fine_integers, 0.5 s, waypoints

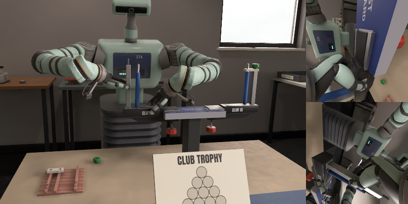R 497 -70 316, 0 92 -39, -100 1 3, 12, tips 13 25 105, 17 48 106, 3 50 105. L 495 19 220, -1 -66 -75, 100 -1 0, 34, tips 12 -13 104, 15 -59 105, 3 -59 105. Base. Camera 1562 -181 498, -96 19 -22, 19 98 2
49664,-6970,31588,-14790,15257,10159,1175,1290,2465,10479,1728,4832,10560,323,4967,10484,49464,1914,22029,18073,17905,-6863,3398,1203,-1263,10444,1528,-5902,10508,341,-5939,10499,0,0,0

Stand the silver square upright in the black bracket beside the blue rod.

49610,-6997,29425,-14794,15260,10154,0,1513,3730,10065,1680,3885,10200,334,4804,10418,49464,2035,22162,17962,18064,-6736,1917,1506,-4757,9298,1631,-3685,9728,326,-4819,10096,5,-10,-6
